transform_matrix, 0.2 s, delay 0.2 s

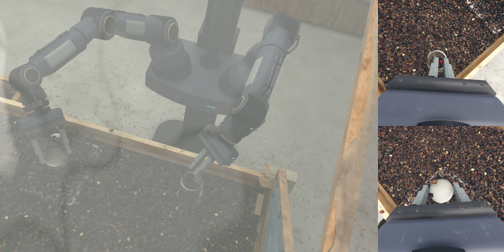R 730 -300 99, 49 53 -69, 74 -67 0, 63. L 660 87 127, 43 -42 -80, -69 -72 0, 12. Camera 1331 124 1113, -63 -8 -77, -26 96 12
right matrix: 0.465 0.739 0.487 0.730 0.513 -0.673 0.533 -0.300 0.722 0.002 -0.692 0.099; gripper: 0.063
left matrix: 0.578 -0.691 0.433 0.660 -0.552 -0.722 -0.417 0.087 0.601 0.002 -0.799 0.127; gripper: 0.012

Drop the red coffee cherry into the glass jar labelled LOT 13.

right matrix: 0.465 0.740 0.486 0.729 0.513 -0.673 0.534 -0.299 0.722 0.001 -0.692 0.100; gripper: 0.051
left matrix: 0.518 -0.719 0.463 0.673 -0.534 -0.695 -0.482 0.090 0.669 0.002 -0.744 0.124; gripper: 0.010
